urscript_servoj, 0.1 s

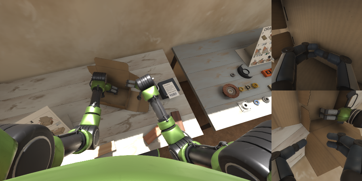R joints -29 0 106 -14 -89 -51, 505 33 138, 40 57 -72, -7 80 59, 48, tips 0 -33 129, 12 32 131, -12 32 131. L joints 0 7 79 -7 -78 -100, 513 160 4, -1 -54 -84, 22 82 -53, 0, tips 0 3 127, 12 -5 130, -12 -4 130. Torso joints 737. Base. Camera 93 1 902, 44 1 -90, 2 -100 0
servoj([-0.5105, 0.0004, 1.8429, -0.2458, -1.5611, -0.8869]) # right
rq_move(159) # right
set_thumb([0.000, -0.033, 0.129]) # right
set_index([0.012, 0.032, 0.131]) # right
set_middle([-0.012, 0.032, 0.131]) # right
servoj([0.0049, 0.1168, 1.3839, -0.1165, -1.3663, -1.7500]) # left
rq_move(255) # left
set_thumb([0.000, 0.003, 0.127]) # left
set_index([0.012, -0.005, 0.130]) # left
set_middle([-0.012, -0.004, 0.130]) # left
set_torso([0.737])
set_base([0.000, 0.000, 0.0000])

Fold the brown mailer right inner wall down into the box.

servoj([-0.4030, -0.0373, 1.8542, -0.1396, -1.7652, -0.9936]) # right
rq_move(158) # right
set_thumb([0.000, -0.033, 0.130]) # right
servoj([0.0187, 0.1268, 1.3498, -0.0863, -1.3521, -1.7722]) # left
set_thumb([0.000, 0.004, 0.127]) # left
set_index([0.012, -0.003, 0.129]) # left
set_middle([-0.012, -0.002, 0.129]) # left
set_base([0.000, 0.000, 0.0002])
